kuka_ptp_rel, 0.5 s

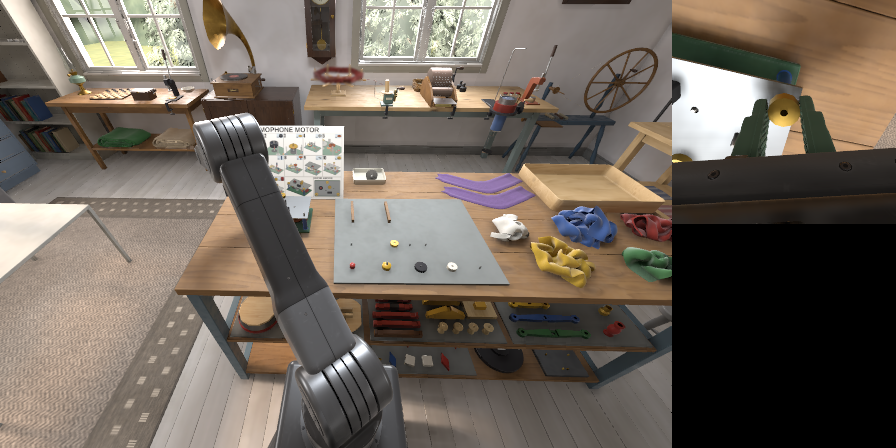R joints -36 59 48 0 74 -163, 641 348 104, 0 0 -100, -34 94 0, 27. Torso joints 430. Base. Head 3 41. Camera -83 6 679, 75 3 -66, 5 -100 0

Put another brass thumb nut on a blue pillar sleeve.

PTP_REL {A1 0.03, A2 0.47, A3 0.35, A4 0.00, A5 -0.79, A6 -0.03}
GRIP(0.0)
